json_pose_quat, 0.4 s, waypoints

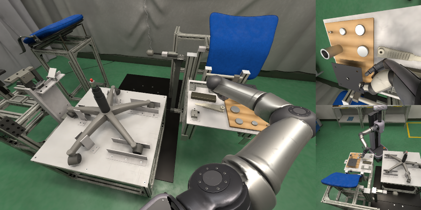R 302 -676 108, -14 -99 -10, 0 10 -99, 11, tips 12 23 105, 12 56 106, 5 36 62, -8 34 55. Base. Head -35 48. Camera 114 -48 580, 55 -38 -74, -57 -82 0
{"arm": {"position": [0.302, -0.676, 0.108], "rotation": [0.051, -0.047, -0.741, 0.668], "gripper": 0.011, "thumb": [0.012, 0.023, 0.105], "index": [0.012, 0.056, 0.106], "middle": [0.005, 0.036, 0.062], "ring": [-0.008, 0.034, 0.055]}, "base": [0.000, 0.000, 0.000], "head": [-0.612, 0.838]}

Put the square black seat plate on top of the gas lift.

{"arm": {"position": [0.296, -0.681, 0.102], "rotation": [0.055, -0.057, -0.742, 0.665], "gripper": 0.012, "middle": [0.005, 0.037, 0.061]}, "base": [0.000, 0.001, 0.000]}
